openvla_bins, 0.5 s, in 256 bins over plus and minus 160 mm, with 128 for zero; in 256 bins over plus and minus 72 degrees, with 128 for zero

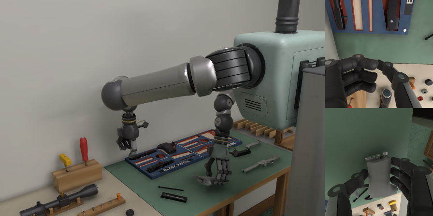R 213 291 1325, -17 99 -2, 49 7 -87, 43, tips 0 -30 144, 23 30 146, 0 30 146, -23 31 146. L -137 200 1396, 1 95 32, 57 26 -78, 0, tips 0 0 145, 23 -11 108, 0 -11 108, -23 -11 109. Base. Camera 739, 0 -95 -32

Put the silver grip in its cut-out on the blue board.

133 114 129 103 118 136 57 128 128 128 128 128 128 128 128 128 128 128 128 128 128 128 128 128 128 0 128 128 128 128 128 128 128 128 128 128 128 128 128 128 128
